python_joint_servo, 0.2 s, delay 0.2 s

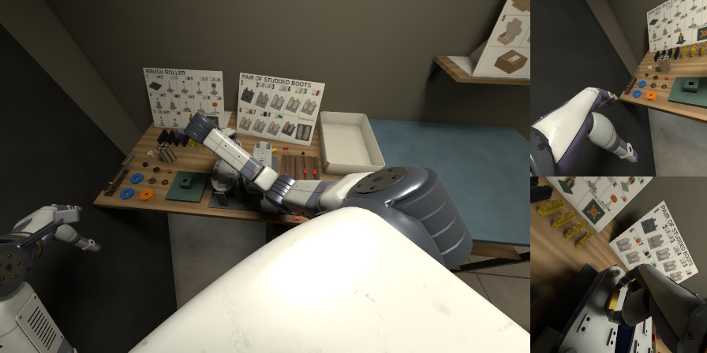R joints 34 8 -19 87 -21 -107 49, 605 -260 134, -15 -13 -98, 68 -73 -1, 27, tips 15 17 124, 18 74 126, 7 45 63, -10 43 57, -22 42 51. L joints 19 18 -10 135 12 -102 28, 497 198 253, 18 -9 -98, -98 -8 -18, 96, tips 15 12 123, 21 -106 124, 4 -106 125, -13 -107 122, -28 -104 102. Torso joints 819. Base. Head -40 54. Camera 106 -46 672, 45 -37 -81, -64 -77 0
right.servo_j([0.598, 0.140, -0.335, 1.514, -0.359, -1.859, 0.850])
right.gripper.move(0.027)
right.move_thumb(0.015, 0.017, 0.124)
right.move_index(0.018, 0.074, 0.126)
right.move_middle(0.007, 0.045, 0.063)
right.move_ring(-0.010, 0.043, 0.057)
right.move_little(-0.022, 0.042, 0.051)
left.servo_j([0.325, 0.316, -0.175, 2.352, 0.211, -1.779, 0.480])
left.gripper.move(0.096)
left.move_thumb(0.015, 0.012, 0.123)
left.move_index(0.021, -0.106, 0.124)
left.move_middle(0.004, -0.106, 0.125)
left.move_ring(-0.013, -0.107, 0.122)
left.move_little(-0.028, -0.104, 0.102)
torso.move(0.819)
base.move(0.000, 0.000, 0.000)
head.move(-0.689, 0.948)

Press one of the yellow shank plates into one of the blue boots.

right.servo_j([0.590, 0.137, -0.335, 1.488, -0.360, -1.832, 0.861])
right.gripper.move(0.012)
right.move_thumb(0.020, 0.054, 0.113)
right.move_index(0.020, 0.039, 0.112)
right.move_ring(-0.010, 0.043, 0.056)
right.move_little(-0.021, 0.042, 0.050)
left.servo_j([0.330, 0.314, -0.179, 2.343, 0.210, -1.778, 0.480])
